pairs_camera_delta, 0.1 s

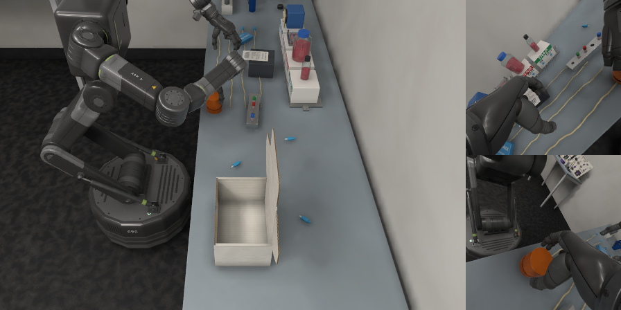R -75 -233 1545, 0 69 72, -67 -54 52, 74, tips 15 2 124, 24 92 125, 6 91 125, -10 41 66, -21 39 59. L -32 -448 1633, 0 70 72, -97 -18 18, 70, tips 15 -4 125, 24 -89 126, 6 -89 125, -10 -40 66, -21 -39 59. Base. Camera 1018, 0 -69 -72

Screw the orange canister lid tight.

R: position x=+0 y=+3 z=+2 rotation rx=+0.0 ry=+0.1 rz=-0.2 grip=-9 thumb thumb_x=+0 thumb_y=+5 thumb_z=+0 index index_x=+0 index_y=-5 index_z=+0 middle middle_x=+0 middle_y=-5 middle_z=+0 ring ring_x=+0 ring_y=+0 ring_z=+0 little little_x=+1 little_y=+0 little_z=+0 | L: position x=+0 y=+0 z=+0 grip=-1 thumb thumb_x=+0 thumb_y=+0 thumb_z=+0 index index_x=+0 index_y=+0 index_z=+0 middle middle_x=+0 middle_y=+0 middle_z=+0 ring ring_x=+0 ring_y=+0 ring_z=+0 little little_x=+0 little_y=+0 little_z=+0
